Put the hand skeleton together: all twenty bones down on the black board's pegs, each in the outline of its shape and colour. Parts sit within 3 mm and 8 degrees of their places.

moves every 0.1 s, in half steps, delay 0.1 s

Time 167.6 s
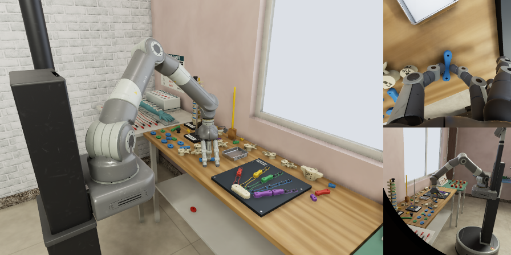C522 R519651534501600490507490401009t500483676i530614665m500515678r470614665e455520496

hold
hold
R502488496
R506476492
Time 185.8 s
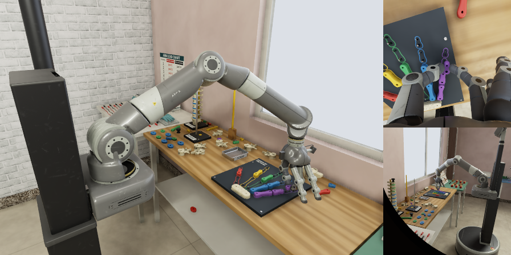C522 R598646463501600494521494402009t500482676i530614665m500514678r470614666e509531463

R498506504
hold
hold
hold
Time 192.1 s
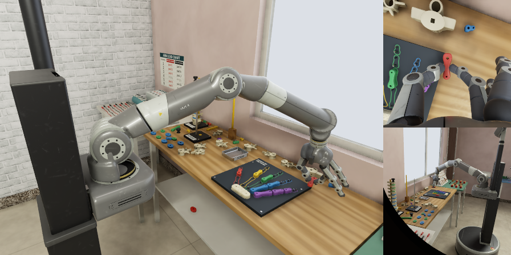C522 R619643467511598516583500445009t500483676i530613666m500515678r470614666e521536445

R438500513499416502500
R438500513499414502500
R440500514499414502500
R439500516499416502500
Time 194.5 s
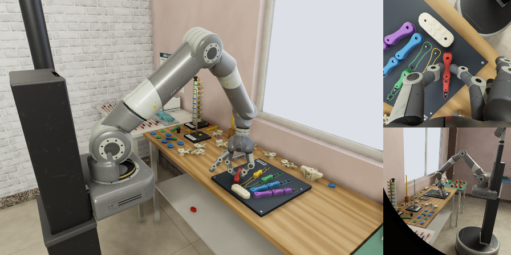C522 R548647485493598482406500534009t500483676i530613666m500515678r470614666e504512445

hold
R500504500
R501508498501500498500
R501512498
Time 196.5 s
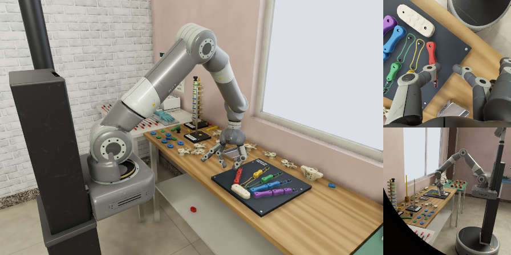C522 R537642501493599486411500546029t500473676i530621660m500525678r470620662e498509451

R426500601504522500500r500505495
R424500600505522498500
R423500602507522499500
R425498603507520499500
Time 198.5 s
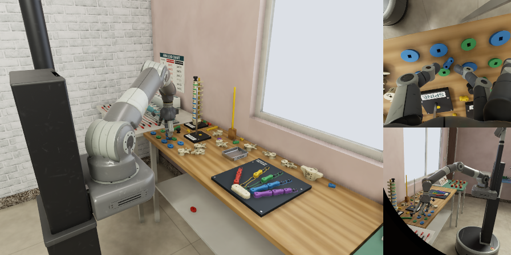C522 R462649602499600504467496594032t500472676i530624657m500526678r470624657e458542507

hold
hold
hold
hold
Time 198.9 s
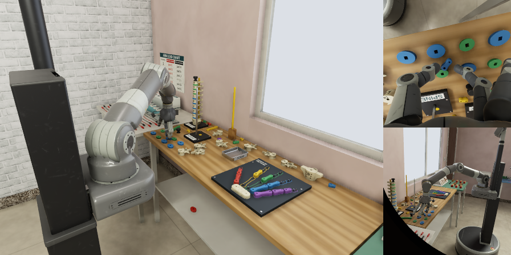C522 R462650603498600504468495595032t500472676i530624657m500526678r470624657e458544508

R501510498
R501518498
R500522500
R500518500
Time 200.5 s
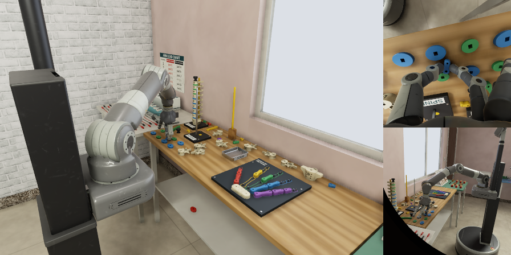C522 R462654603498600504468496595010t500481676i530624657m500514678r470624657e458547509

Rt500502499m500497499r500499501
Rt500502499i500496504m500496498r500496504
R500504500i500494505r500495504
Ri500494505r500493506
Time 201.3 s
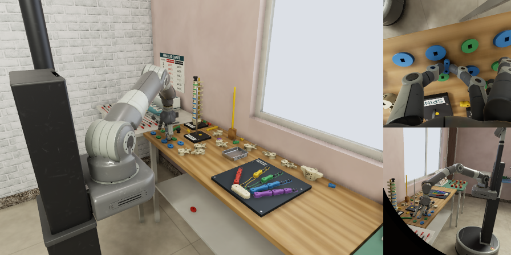C522 R462653603498600504468496594009t500482676i530616664m500514678r470614665e458546509

R500482500i500497502r500499501
hold
hold
hold
R502488496500502500500
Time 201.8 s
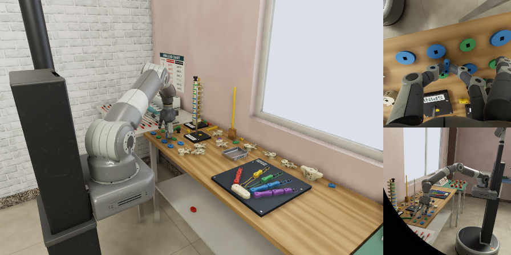C522 R462651603498600504468495594009t500482676i530613666m500514678r470613666e458545508

R506476490500506500500
R521466474500518500500
R538464455500532500500
R559472431500544500500
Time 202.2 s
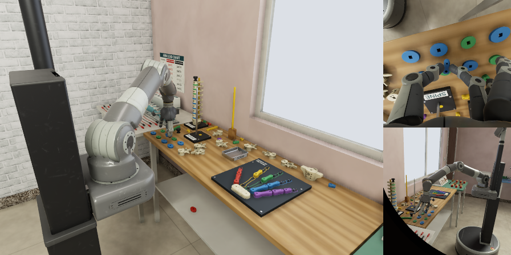C522 R465646599499600505477495597009t500482676i530613666m500514678r470613666e460535504

R575486414500552500500
R581496408500558500500
R584500407500558500500
R584500407497558501500
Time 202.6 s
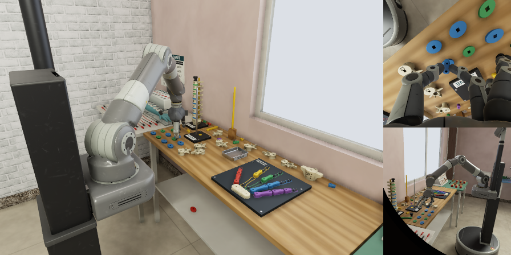C522 R482643581501600506518494598009t500482676i530613666m500514678r470613666e465520493

R586500408497558501500
R587500410500558500500
R586500412500558500500
R589498411498558499500
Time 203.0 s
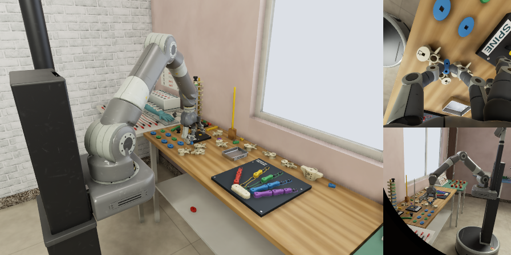C522 R498643563503600505554495584009t500482676i530613666m500514678r470613666e469514486

R589500411497558501500
R588500413499556502500
R590500414500556500500
R593500417498558499500
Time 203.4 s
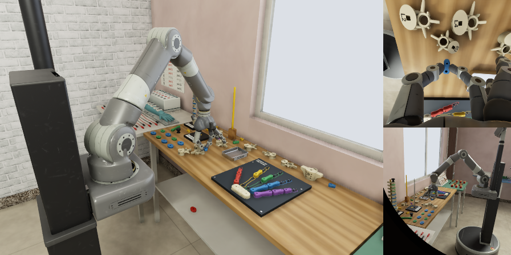C522 R520643541504600503588495548009t500482676i530613666m500514678r470613666e475509477

R593500417498558499500
R595500418498556499500
R595500418500558500500
R594500420500558500500
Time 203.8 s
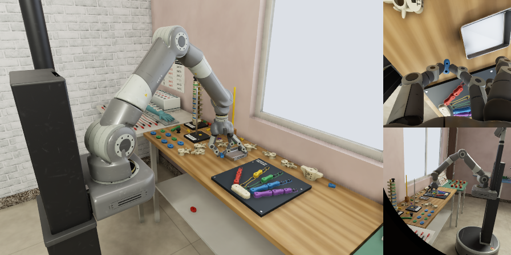C522 R541643523505600500600495505009t500482676i530613666m500514678r470613666e482510473

R596500421498556499500
R598498421499556497500
R598500421501558498500
R597500423500558500500
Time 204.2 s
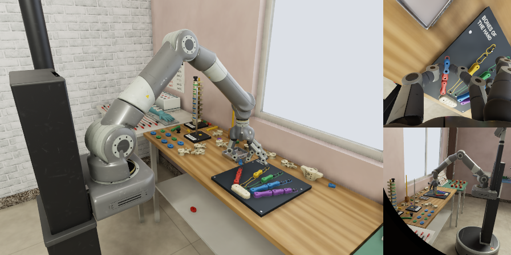C522 R562643505504600498592495462009t500482676i530613666m500514678r470613666e490514471

R599500424500558500500
R600500425501558498500
R600502427501556498500
R587510436498550499500
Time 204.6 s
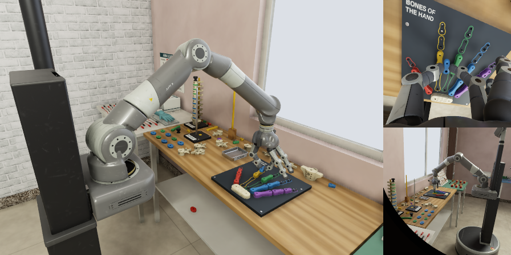C522 R581643490503600497570496429009t500482676i530613666m500514678r470613666e499521469

R570518451498542499500
R545518471501528498500
R522514483501516498500
R507506494
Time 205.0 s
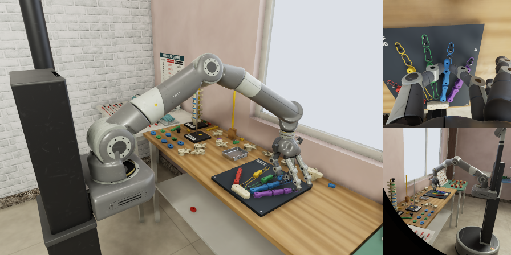C522 R597646479501600495544495410009t500482676i530613666m500514678r470613666e509533466

R503502499
R500500500
hold
R500500500501500498500
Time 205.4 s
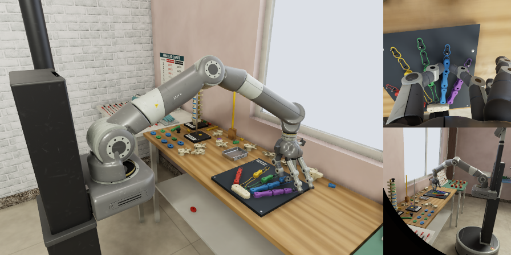C522 R598647478502600495542495409009t500482676i530613666m500514678r470613666e509534466

R500502500
R500506500
R500512500
R500516500
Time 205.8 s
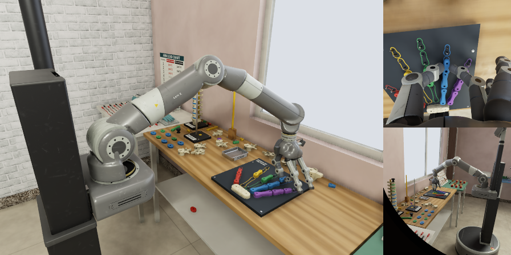C522 R598648478502600496542495409009t500482676i530613666m500514678r470613666e510534466

R500514500
R500508500
R500504500
hold
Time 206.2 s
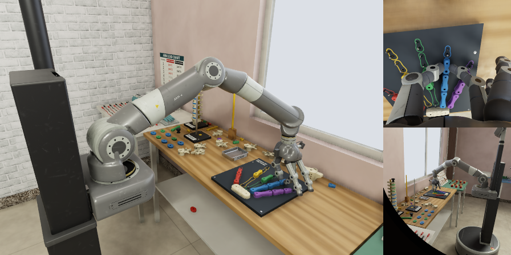C522 R598651478502600496542495409009t500482676i530613666m500514678r470613666e510535466

hold
Rt500501500m500498499
R500500500t500500501m500499500
R500498500t500498500m500501500
R501496498t500497500m500503500
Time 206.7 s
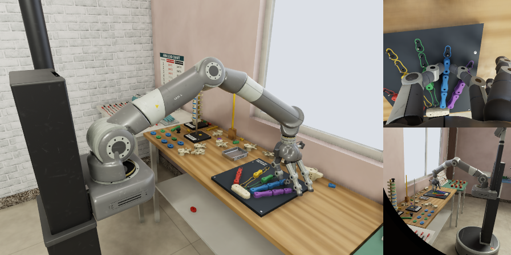C522 R598650478502600496542495409010t500481676i530613666m500514678r470613666e510535466

R500486496t500496500m500504500
R496474490t500501500i500501499m500501500r500501499
R488456471t500496500i500506496m500505500r500506495
R481442447502500501500t500498500i500508494r500509493
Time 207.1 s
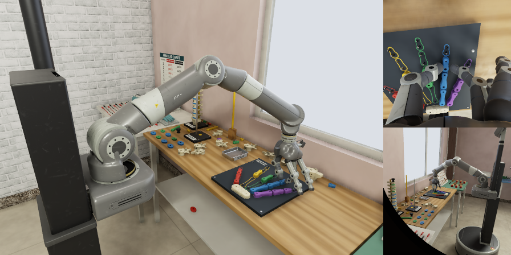C522 R597647477502600496542495409015t500479676i530614666m500517678r470613666e508530465

R471442419i500508494r500509493e479428452
R462456398i500505495r500506495
R458476392501500503500i500504497r500504497
R459492390503500503500
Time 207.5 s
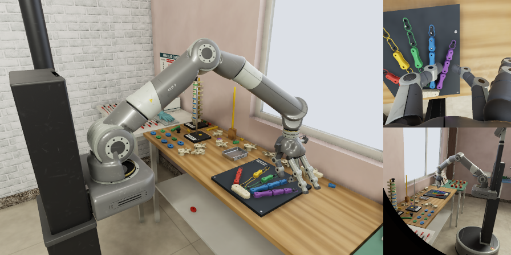C522 R590636458503600497542496409021t500477676i530622659m500521678r470623659e503515454

R460500388i500505496
R459500385501500503500i500504496
R458498387i500502498
R459500390501500503500
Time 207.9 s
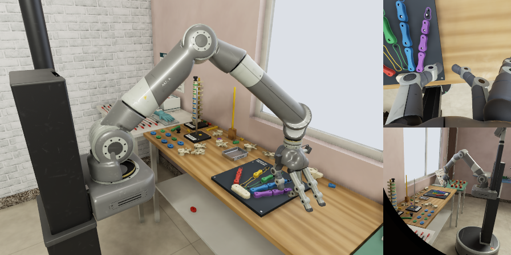C522 R581635433501600499542498409021t500477676i530624657m500521678r470625657e500507442

R464504405
R471506423
R481504451
R491504475
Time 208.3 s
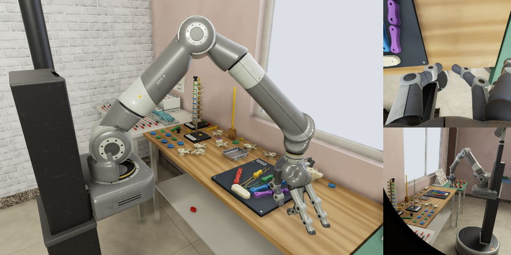C522 R574636414500600500542500409021t500477676i530625657m500521678r470625657e499504434

R498502490
hold
hold
R499500502502500501500
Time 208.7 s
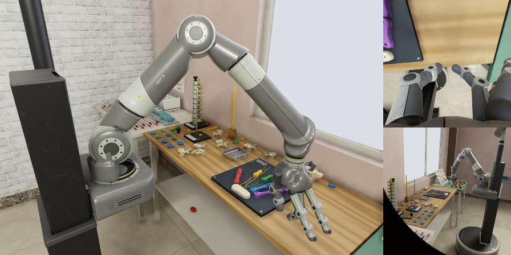C522 R573636412500600499542499409021t500477676i530625657m500521678r470625657e500504434

hold
hold
hold
R500494500
R501482498e499484502
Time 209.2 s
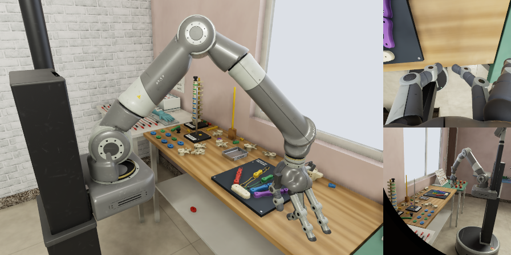C522 R573636412500600500542500409021t500477676i530625657m500521678r470625657e499504433

R500470500e501468503
R500460500e502458501
R500452500e497454501
R500446500e494452500
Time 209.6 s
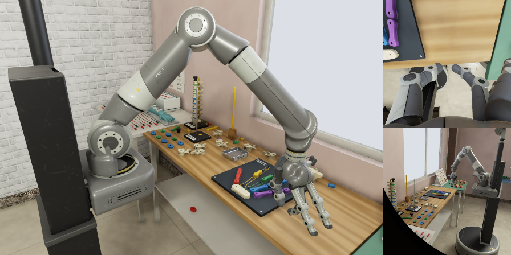C522 R573629412500600500542500409021t500477676i530625657m500521678r470625657e499496433

R500452500e496456500
R500462500e500462500
R500462500e500462500
R500462500e502462501
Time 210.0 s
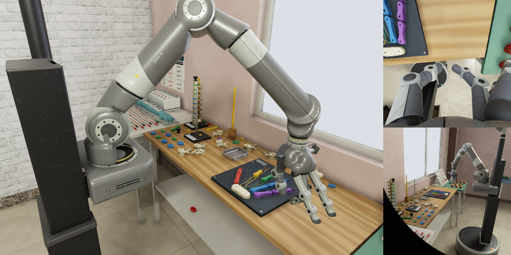C522 R573619412500600500542500409021t500477676i530625657m500521678r470625657e499487433

R500462500e502460501
R500458500e500458500
R500458500e498458499
R500460500e500460500
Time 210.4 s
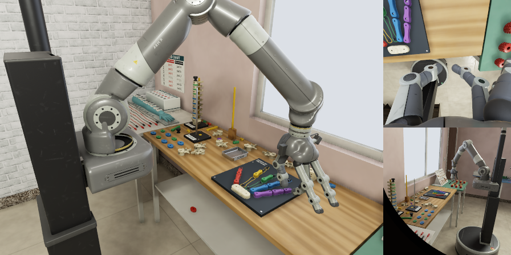C522 R573610412500600500542500409021t500477676i530625657m500521678r470625657e499478433

R500460500e500460500
R500462500e500460500
R500460500e500460500
R500462500e502460501
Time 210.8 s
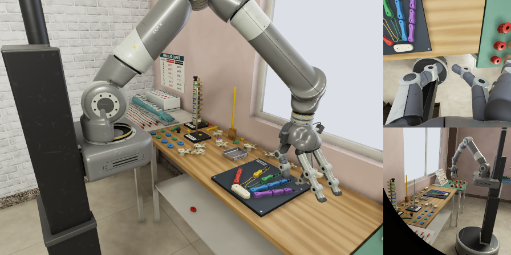C522 R573601412500600500542500409021t500477676i530625657m500521678r470625657e499469433

R500468500e504462500
R500482500e506474500
R500494500e502490501
Re500498500
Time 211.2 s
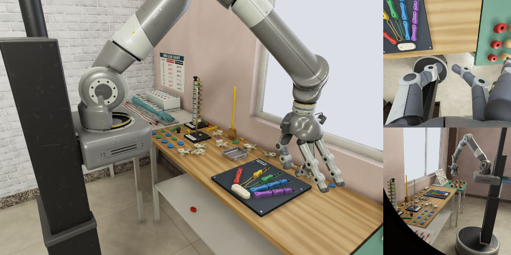C522 R573595412500600500542500409021t500477676i530625657m500521678r470625657e500463433

hold
hold
hold
R500498500
B500500505
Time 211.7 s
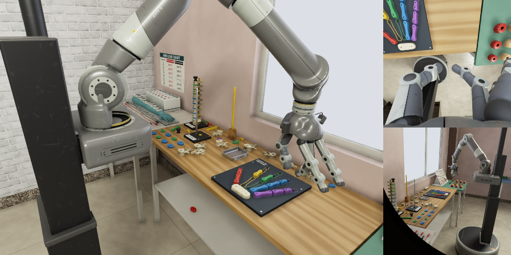C522 R573595412500600500542500409021t500477676i530625657m500521678r470625657e500463433

B500500513
B500500522
B500500530
R499500502 B500500538
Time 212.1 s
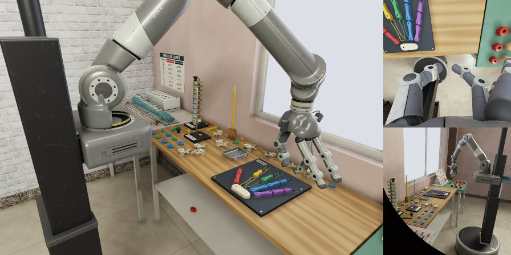C522 R573595419500600500546500411021t500477676i530625657m500521678r470625657e498463438

R499500502 B500500545
B500500552
R499498502 B500500558
B500500564
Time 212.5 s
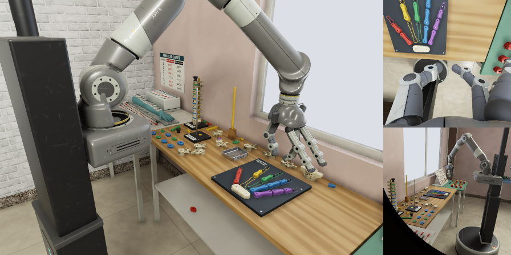C522 R570595441500600500559500419021t500477676i530625657m500521678r470625657e493463449

R499500502 B500500569
B500500573
B500500576
B500500579
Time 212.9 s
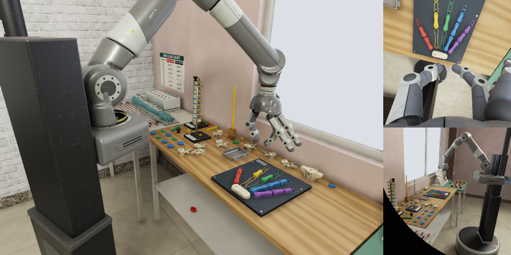C522 R560595472500600500575500433021t500477676i530625657m500521678r470625657e483463464

B500500581
B500500582
B500500581
B500500580
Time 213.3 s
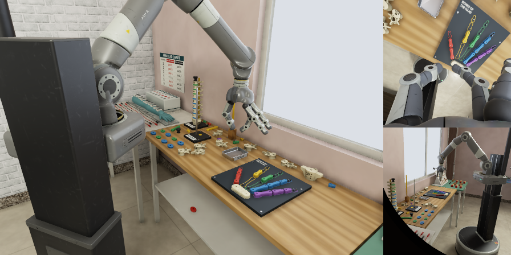C522 R541595503500600500589500454021t500477676i530625657m500521678r470625657e468463477

B500500579
B500500576
B500500572
B500500568
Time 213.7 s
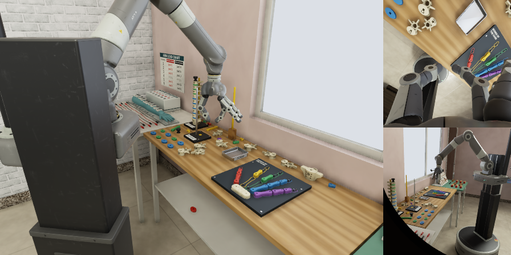C522 R516595528500600500597500476021t500477676i530625657m500521678r470625657e451463485

B500500563
B500500557
B500500550
B500500543
